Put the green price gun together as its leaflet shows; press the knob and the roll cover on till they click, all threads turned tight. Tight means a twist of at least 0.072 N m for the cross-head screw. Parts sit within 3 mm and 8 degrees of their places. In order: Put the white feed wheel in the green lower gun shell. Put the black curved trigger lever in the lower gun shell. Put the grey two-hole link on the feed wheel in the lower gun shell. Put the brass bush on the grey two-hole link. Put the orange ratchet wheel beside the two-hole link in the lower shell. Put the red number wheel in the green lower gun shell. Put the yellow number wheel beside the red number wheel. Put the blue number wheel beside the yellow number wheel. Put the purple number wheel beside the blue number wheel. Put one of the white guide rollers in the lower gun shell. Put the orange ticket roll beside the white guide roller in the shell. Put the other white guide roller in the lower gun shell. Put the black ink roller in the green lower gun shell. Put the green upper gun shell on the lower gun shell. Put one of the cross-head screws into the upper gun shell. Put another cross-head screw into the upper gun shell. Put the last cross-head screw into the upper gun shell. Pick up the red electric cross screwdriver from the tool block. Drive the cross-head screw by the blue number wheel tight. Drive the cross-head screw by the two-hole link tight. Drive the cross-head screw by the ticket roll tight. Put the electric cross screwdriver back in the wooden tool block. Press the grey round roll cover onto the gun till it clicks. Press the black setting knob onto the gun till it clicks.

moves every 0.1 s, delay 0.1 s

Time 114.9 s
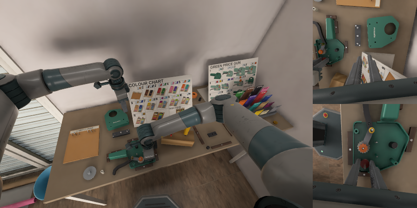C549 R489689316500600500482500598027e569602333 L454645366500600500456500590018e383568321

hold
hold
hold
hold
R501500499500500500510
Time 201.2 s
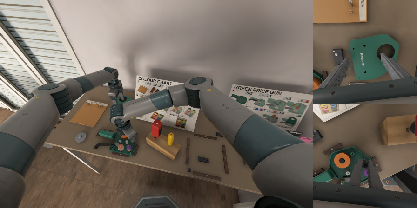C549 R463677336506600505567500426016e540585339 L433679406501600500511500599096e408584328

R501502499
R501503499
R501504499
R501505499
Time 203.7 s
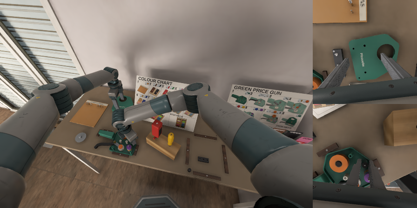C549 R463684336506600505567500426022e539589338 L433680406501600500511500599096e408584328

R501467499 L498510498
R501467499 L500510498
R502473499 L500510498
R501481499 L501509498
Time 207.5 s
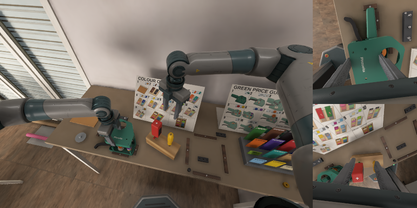C549 R517627346500600500568500426058e601555338 L445669332500600500519500598082e367581305

hold
hold
hold
hold
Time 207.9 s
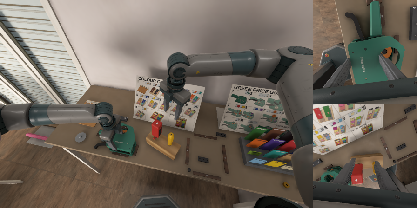C549 R517628346500600500568500426058e601555338 L445673331500600500519500598082e368582305

hold
L500499499
R499499499 L499500500
hold
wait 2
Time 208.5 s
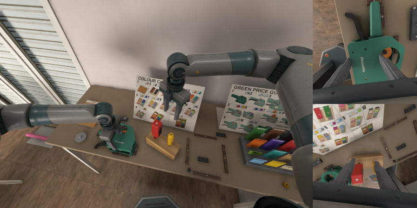C549 R517628346500600500568500426058e601555338 L445673331500600500519500598082e368582305

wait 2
L501500498500501500500
L501502498
L501504498
L500506499
L500506499
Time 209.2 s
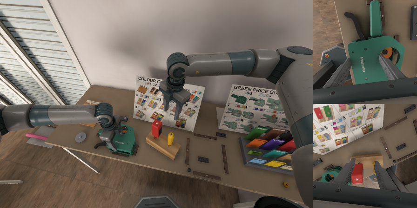C549 R517628346500600500568500426058e601555338 L445675331500600500520500598082e368583305

L500506499
L500506499
L500506499
L501506499
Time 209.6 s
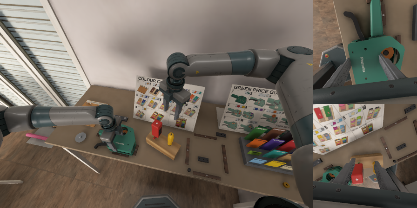C549 R517628346500600500568500426058e601555338 L445677331500600500520500598082e368585304

L501506499
L501506499
L500505499
L500503499
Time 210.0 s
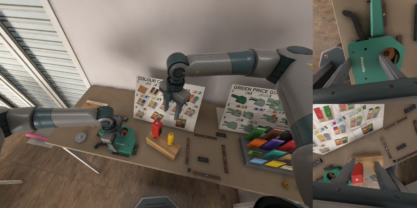C549 R517628346500600500568500426058e601555338 L445679331500600500520500598082e369586304

L500502499
L501502499
L501504499
L501505499e503500503
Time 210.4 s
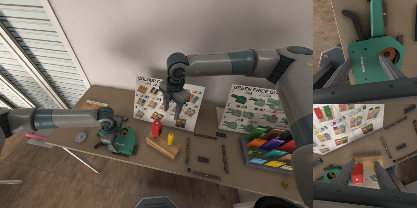C549 R517628346500600500568500426058e601555338 L445681331500600500520500598082e369587304

L501506499
L501505499
hold
hold
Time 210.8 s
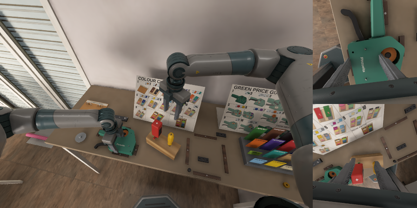C549 R517628346500600500568500426058e601555338 L445683331500600500520500598082e369587304

hold
L501499498500500500512
hold
hold
L500499499
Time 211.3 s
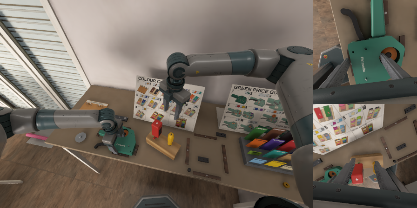C549 R517628346500600500568500426058e601555338 L445683331500600500520500598094e369587304

L500498500
L500489500
L500478500
L498468505500499500500
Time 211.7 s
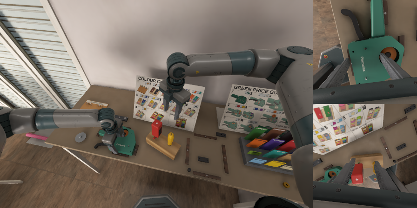C549 R517628346500600500568500426058e601555338 L445680331500600500520500598094e369585305

L495463512500498500500
L490464530500492500500
L484470545500485500460
L480479559500479500460
